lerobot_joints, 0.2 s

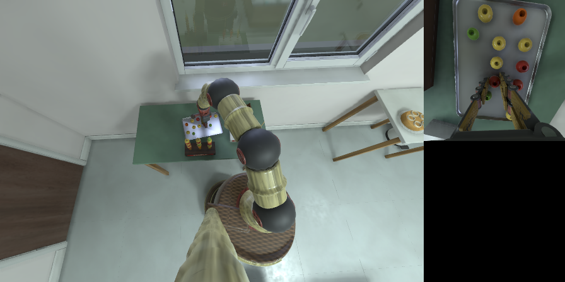R joints -34 52 35 65 0 27 92, 561 355 27, 1 0 -100, 84 53 1, 27. Torso joints 378. Base. Camera 35 208 1082, 35 6 -93, 18 -98 0
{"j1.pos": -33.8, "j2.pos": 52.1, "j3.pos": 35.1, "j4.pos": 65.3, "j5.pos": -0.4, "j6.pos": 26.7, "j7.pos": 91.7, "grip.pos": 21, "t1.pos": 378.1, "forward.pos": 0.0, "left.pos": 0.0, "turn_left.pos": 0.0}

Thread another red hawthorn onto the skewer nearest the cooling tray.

{"j1.pos": -33.7, "j2.pos": 50.5, "j3.pos": 35.1, "j4.pos": 66.4, "j5.pos": -0.4, "j6.pos": 27.2, "j7.pos": 91.7, "grip.pos": 18, "t1.pos": 378.1, "forward.pos": 0.0, "left.pos": 0.0, "turn_left.pos": 0.0}
